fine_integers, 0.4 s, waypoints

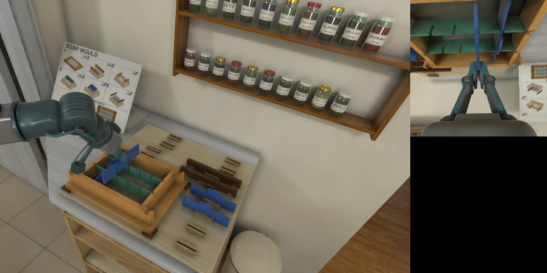R 537 -364 143, 47 0 -88, 0 100 0, 3. Camera 142 -755 639, 76 26 -60, 42 -90 13
53731,-36395,14348,57,26515,-31,328

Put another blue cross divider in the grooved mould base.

53746,-36394,12158,68,26522,-73,0
